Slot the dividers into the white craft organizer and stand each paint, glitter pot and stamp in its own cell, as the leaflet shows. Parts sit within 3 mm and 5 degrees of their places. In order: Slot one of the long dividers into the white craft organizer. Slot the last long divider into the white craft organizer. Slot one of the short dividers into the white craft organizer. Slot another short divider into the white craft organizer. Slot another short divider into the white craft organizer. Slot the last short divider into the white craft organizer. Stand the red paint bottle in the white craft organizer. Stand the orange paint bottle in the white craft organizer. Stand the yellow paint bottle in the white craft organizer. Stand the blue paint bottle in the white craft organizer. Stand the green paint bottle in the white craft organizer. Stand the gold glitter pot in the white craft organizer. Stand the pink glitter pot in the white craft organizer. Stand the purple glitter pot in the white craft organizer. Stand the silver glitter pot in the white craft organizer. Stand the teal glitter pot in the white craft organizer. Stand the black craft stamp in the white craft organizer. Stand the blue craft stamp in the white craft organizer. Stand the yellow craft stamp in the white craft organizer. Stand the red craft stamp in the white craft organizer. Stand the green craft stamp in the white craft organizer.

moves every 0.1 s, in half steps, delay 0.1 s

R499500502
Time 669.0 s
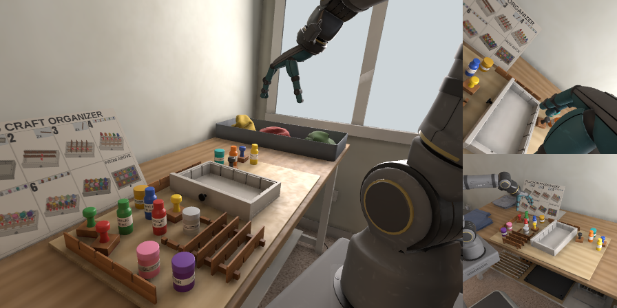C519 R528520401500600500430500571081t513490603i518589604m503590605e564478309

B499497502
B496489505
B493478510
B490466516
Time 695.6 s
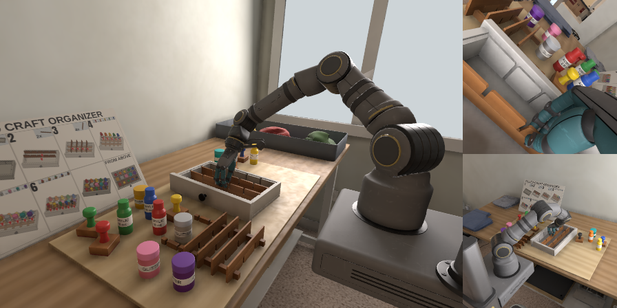C519 R497596441499600501437500422000t512534604i518544604m503546605e568507429

hold
Rt500502499i499492496m501500500
Rt500501500i500497499m501500500
R500502500500498500500t500500499i500501500m500501500
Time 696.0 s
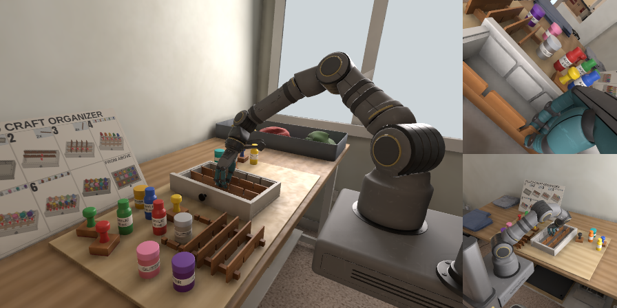C519 R497596441499600501437500422000t512532604i518544604m503546605e568507429

R500496500t500500499i500502501
R501472498500496500500t500499500i500503500m499502500
R499448493500494500500i500503500m499503500
R498442478500482500500t500495500i500506500m500506500
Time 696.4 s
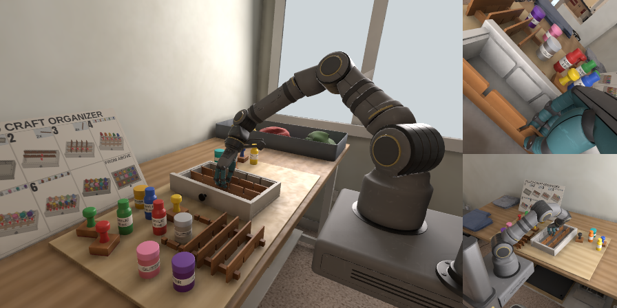C519 R497594441499600501438500422004t512530604i518547604m503548605e568507429

R494450465500468500500t501495500
R492466452500458500500i500504501
R490476447500452500500i500502501
R490484442498452499500m501501500
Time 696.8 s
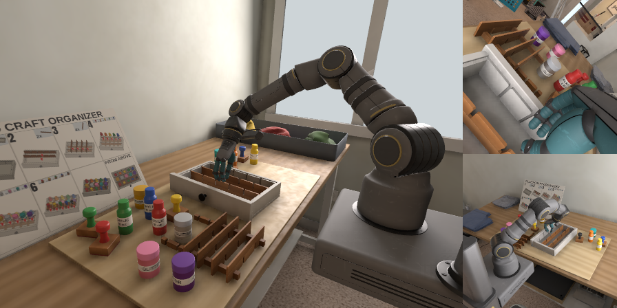C519 R496587435499600501452500412015t513526604i518552605m503553605e568504426

R489490440498450499500i500501500
R489494440498450499500
R489496440500450500500
R491498441500452500500
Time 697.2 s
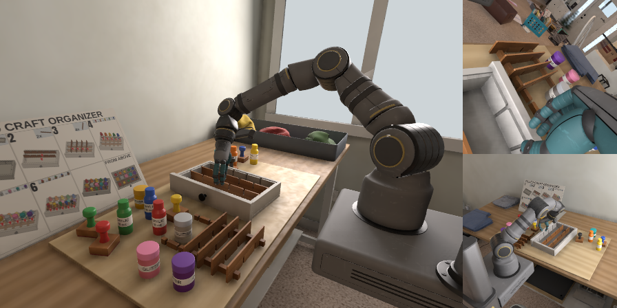C519 R495585426499600500478500403016t513525604i518553605m504554605e563505425

R490500438500452500500
R489500440500452500500
R489502440501450498500
R490502438501450498500
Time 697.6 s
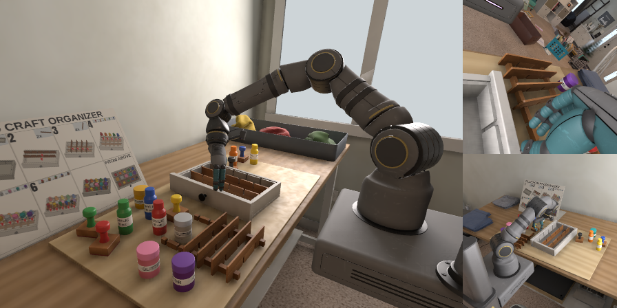C519 R493585416499600500504500400016t513525604i518554605m504554605e558506423

R490504438500450500500
R492504439500452500500
R491504441500452500500
R491504441498452499500
